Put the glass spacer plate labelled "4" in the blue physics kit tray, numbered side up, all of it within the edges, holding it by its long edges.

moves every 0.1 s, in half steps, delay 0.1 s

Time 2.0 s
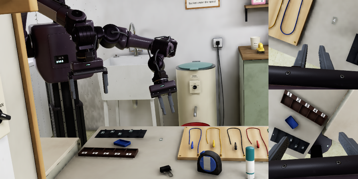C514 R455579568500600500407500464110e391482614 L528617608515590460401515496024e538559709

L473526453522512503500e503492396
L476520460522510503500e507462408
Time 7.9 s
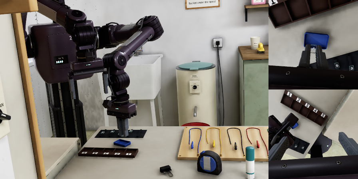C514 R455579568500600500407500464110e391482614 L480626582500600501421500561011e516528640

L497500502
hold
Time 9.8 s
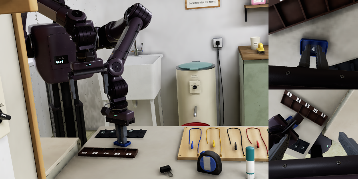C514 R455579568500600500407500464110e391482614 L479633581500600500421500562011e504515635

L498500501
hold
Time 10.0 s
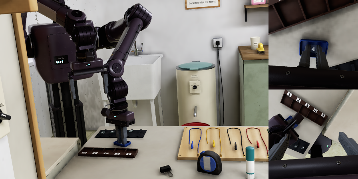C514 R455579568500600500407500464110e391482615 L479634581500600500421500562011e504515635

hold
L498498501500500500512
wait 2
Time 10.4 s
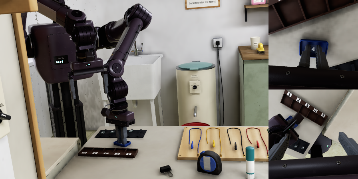C514 R455579568500600500407500464110e391482614 L479634581500600500422500562011e504515635

hold
L498496501
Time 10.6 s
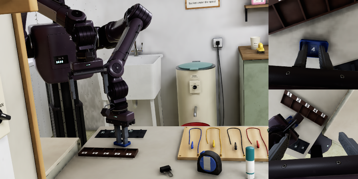C514 R455579568500600500407500464110e391482614 L479634581500600500422500562023e504515635

L498486501
L498472504
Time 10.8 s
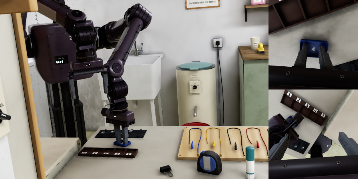C514 R455579568500600500407500464110e391482614 L479633581500600500422500562023e504515635

L502456506e513488513
L507446509e526494520
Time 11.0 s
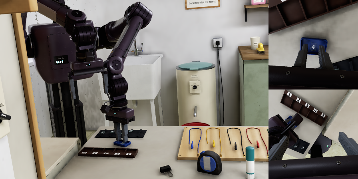C514 R455579568500600500407500464110e391482614 L479630582500600500422500562023e505513636

L522438518e542498531
L533440530e549498540
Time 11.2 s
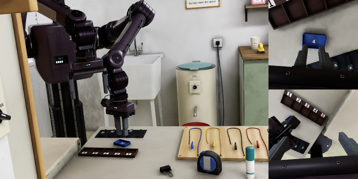C514 R455579568500600500407500464110e391482615 L480623583500600500422500562023e508512639

L537450532e544500540
L532464528e535504531
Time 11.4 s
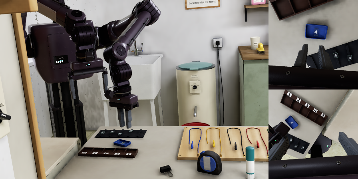C514 R455579568500600500407500464110e391482614 L485617586500600500421500562023e514511644

L517482515e517504515
Le502506499
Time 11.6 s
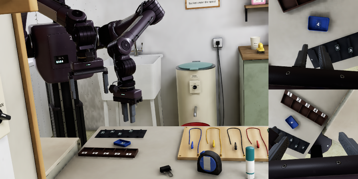C514 R455579568500600500407500464110e391482614 L487614588499600500422500562023e518511648

hold
L497498500
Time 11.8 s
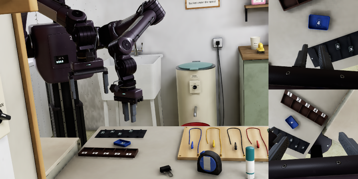C514 R455579568500600500407500464110e391482614 L488614588499600500422500562023e519512649

hold
hold
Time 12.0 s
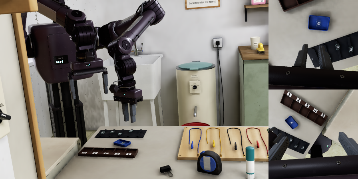C514 R455579567500600500407500464110e391482614 L488614588500600500422500562023e519512649

hold
hold
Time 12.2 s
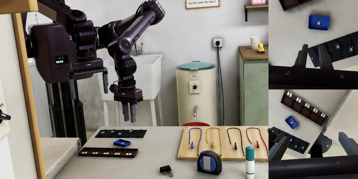C514 R455579568500600500407500464110e391482614 L488614588500600500422500562023e519512649

hold
hold
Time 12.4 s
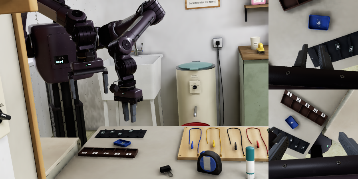C514 R455579568500600500407500464110e391482614 L488614588500600500422500562023e519512649

hold
hold
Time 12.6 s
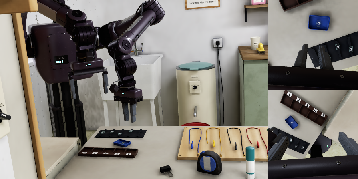C514 R455579568500600500407500464110e391482614 L488614588500600500422500562023e519512649

hold
hold
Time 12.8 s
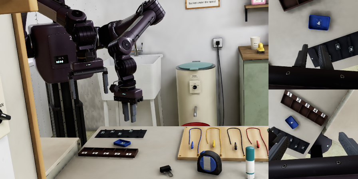C514 R455579568500600500407500464110e391482614 L488614588500600500422500562023e519512649

hold
hold
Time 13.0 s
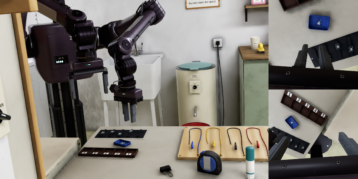C514 R455579568500600500407500464110e391482614 L488614588500600500422500562023e519512649

done
